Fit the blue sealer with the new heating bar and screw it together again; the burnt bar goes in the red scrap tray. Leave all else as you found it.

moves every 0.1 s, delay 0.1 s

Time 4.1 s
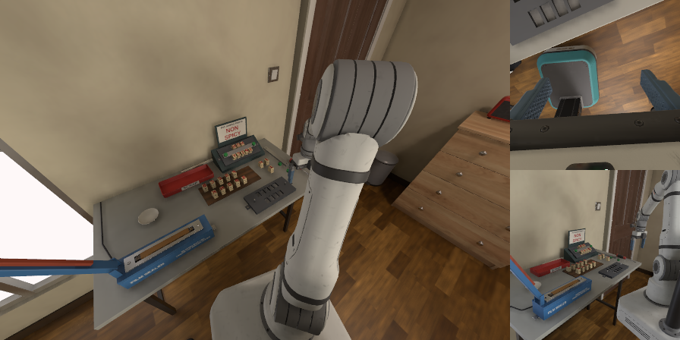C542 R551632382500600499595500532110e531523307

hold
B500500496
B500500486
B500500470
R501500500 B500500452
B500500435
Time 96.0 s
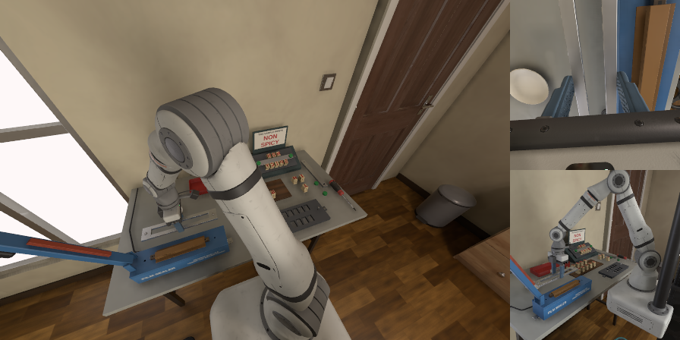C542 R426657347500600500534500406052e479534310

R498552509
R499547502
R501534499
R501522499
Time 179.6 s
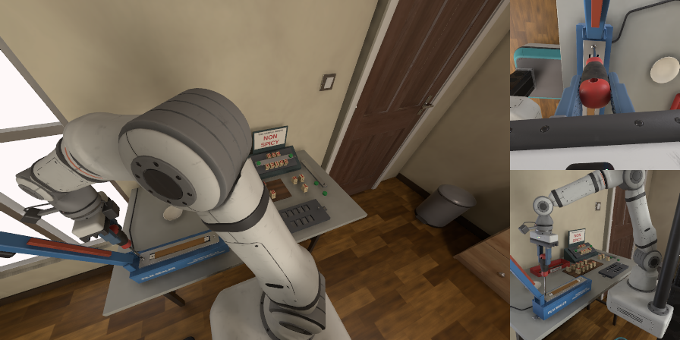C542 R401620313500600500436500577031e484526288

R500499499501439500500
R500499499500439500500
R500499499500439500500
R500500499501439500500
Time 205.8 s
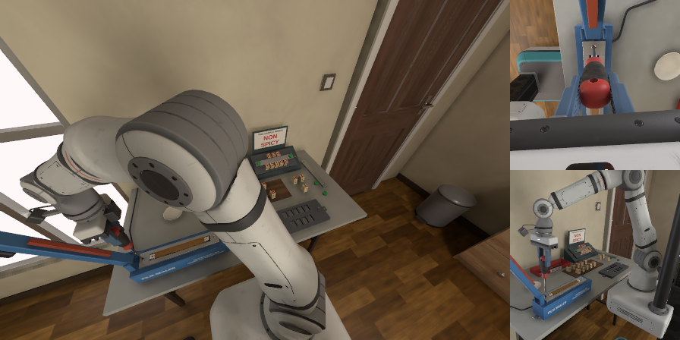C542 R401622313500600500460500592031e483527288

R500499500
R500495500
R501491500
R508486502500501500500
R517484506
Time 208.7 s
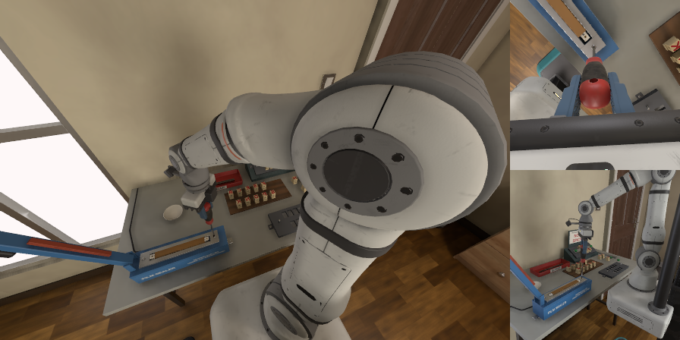C542 R461622334500600500538500592031e521518279

R500502500500531500500
R500502500500532500500
R501502500500532501500
R500502500500532501500
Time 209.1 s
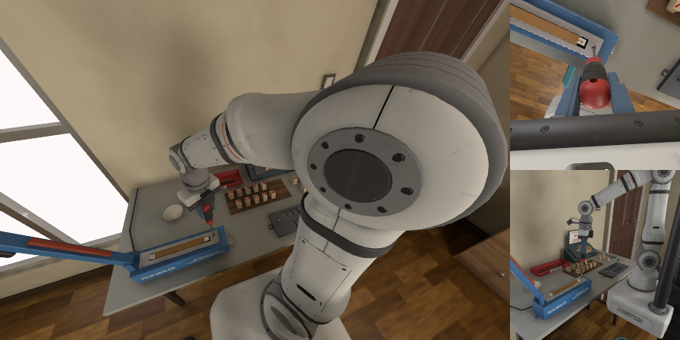C542 R461622333500600500575500567031e521518279

R500502500500530500500
R500502500500523500500
R500502500500516500500
R500502500500513501500
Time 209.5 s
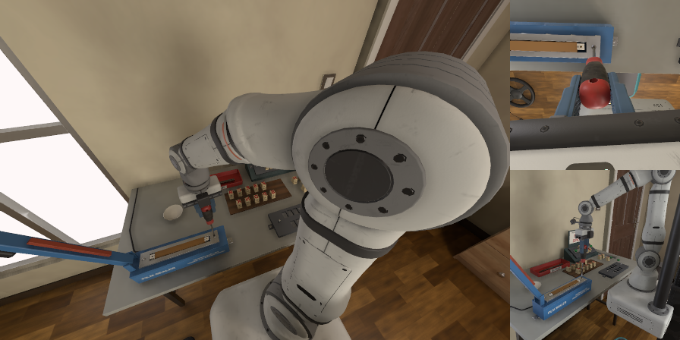C542 R461622333500600500592500539031e521518279

R500502500500512500500
R500502500500512500500
R500502500500512500500
R500502500501511500500
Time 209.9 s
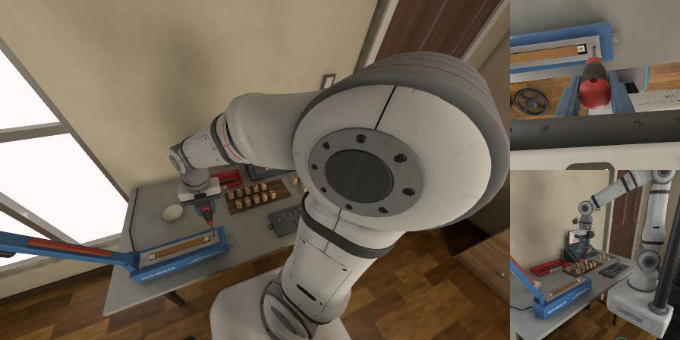C542 R461622333500600499597500524031e521518279

R500502500501511500500
R500502500500512500500
R500502501500512501500
R500502500500512500500
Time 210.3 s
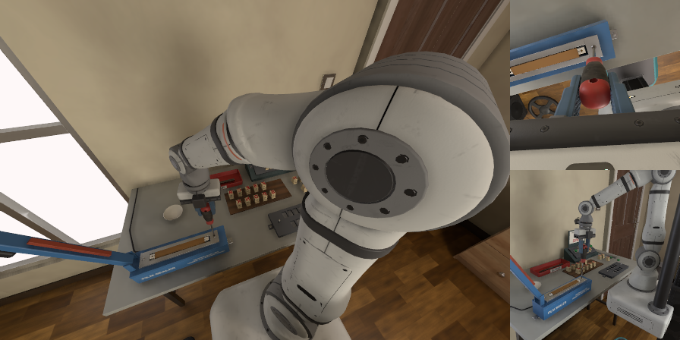C542 R461622333500600500599500510031e521518279

R500502500501512500500
R500502500500512500500
R500502501500512501500
R500502500500512500500
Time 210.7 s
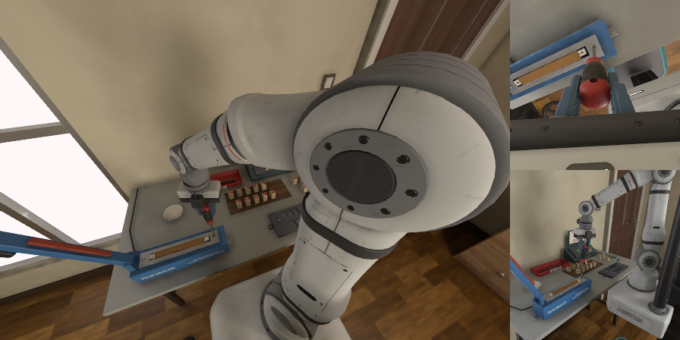C542 R461622333500600499600500495031e521518279

R500500500500498500500
hold
hold
hold
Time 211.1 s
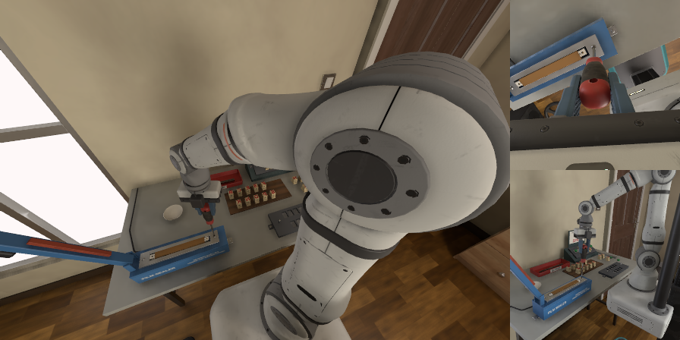C542 R461622333500600499600500497031e521518279

hold
R500495500
R501490500
R506482502500499500500
R514478506499498500500
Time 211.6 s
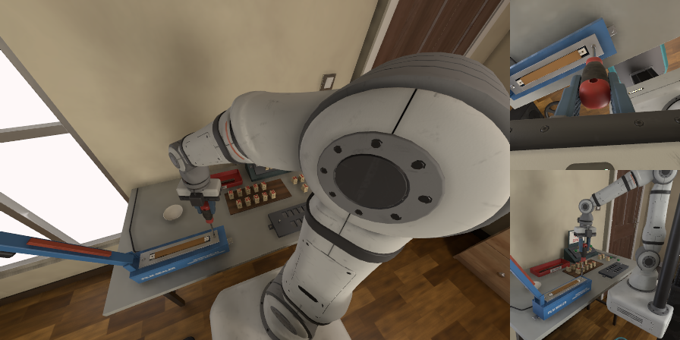C542 R462618333500600499600500497031e523518277

R532484513497497500500
R549494520496497499500
R558501523496496499500
R559502523496495499500
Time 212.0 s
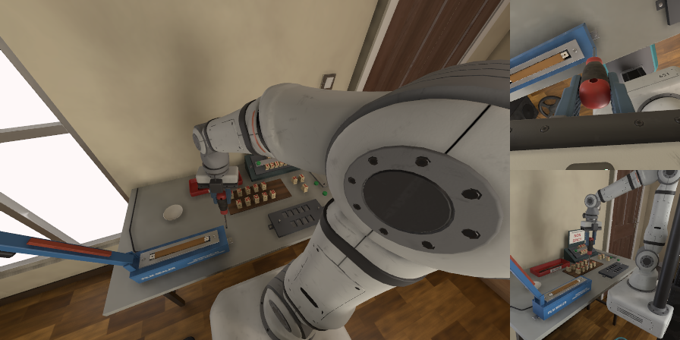C542 R480614340500600494600500502031e526518272

R560503523496495499500
R561503524496495498500
R561503524495495498500
R560503524495495498500
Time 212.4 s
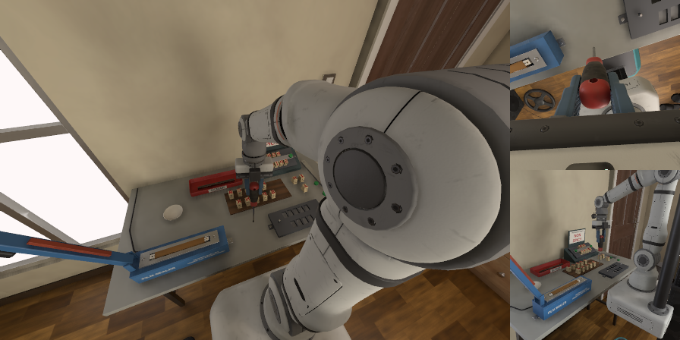C542 R506615350501599487600500510031e524518275

R560503524496496498500
R561504524496496498500
R561504523495495498500
R561505524495495498500
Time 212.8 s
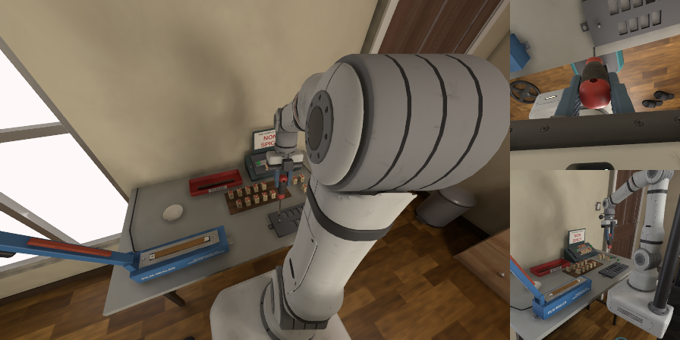C542 R531616360503598480599500516031e524518288

R560506524495496498500
R560507523495496498500
R561507523495495498500
R561508523495496498500
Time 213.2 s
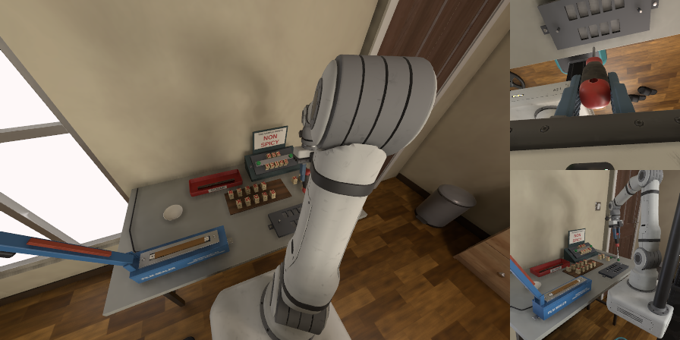C542 R557618369506596473598501522031e531522304

R560509524495496497500
R560511524495496497500
R560512524495496498500
R560513523494497498500
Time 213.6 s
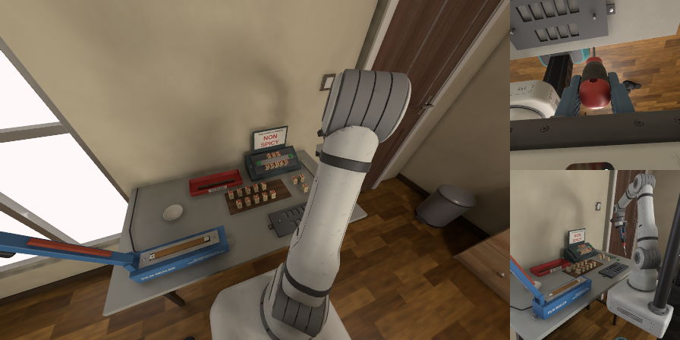C542 R582623379509594466596500527031e543530321

R559513524494497497500
R558514524495497497500
R557516522495497497500
R553520520495497498500
